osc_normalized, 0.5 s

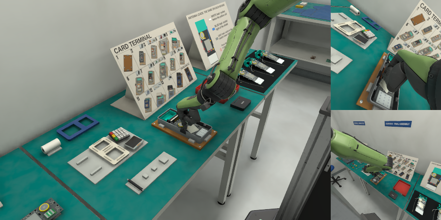R 195 -484 868, 1 0 -100, 2 -100 0, 0, tips 21 44 80, 18 48 125, 6 44 74, -10 40 66. Base. Camera 804 -78 1443, -63 -52 -57, -64 77 0

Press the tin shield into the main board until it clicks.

[-0.005, -0.006, -0.028, 0.000, 0.000, 0.000, 1.00, 0.000, 0.000, 0.000, 0.000, 0.000, 0.000, 0.000, 0.000, 0.000, 0.000, 0.000, 0.000, 0.000, 0.000, 0.000]
